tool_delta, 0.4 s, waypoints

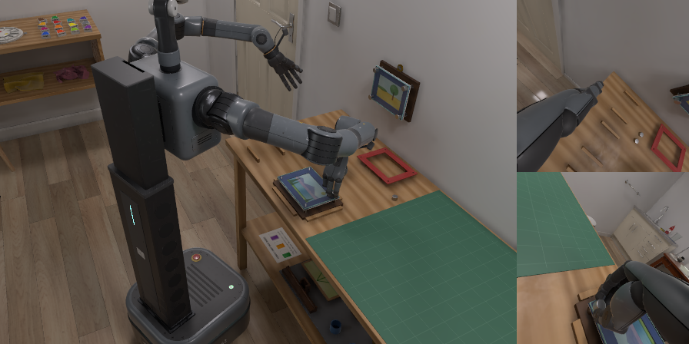R 267 1011 1191, 0 100 0, -45 0 -89, 12, tips 16 31 123, 25 59 125, 6 58 124, -13 41 58. L 157 839 1675, 56 50 -67, -22 -68 -70, 27, tips 58 -103 74, 33 -140 101, 6 -153 101, -22 -144 97. Base. Camera 1867, 0 61 79, 100 0 0

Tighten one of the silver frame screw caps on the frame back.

R501499500500499600488t502513496i499491497m500494497r500502498 L500500500500500500499t500500500i501497496m500501501r500500500 B500500500
